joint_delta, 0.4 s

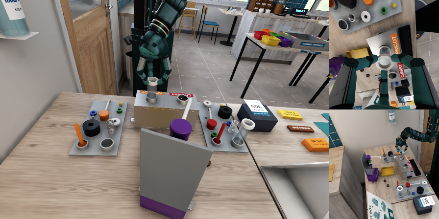R joints -6 -4 131 -34 -101 -135, 361 -31 210, 0 0 -100, -60 80 0, 38, tips 0 -26 152, 24 14 151, -24 14 152. Torso joints 802. Base. Camera 898 -80 505, -77 15 -62, 12 99 10

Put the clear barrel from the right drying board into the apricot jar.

R498463402503608582485t500521490i475486486m525484486 B500500500
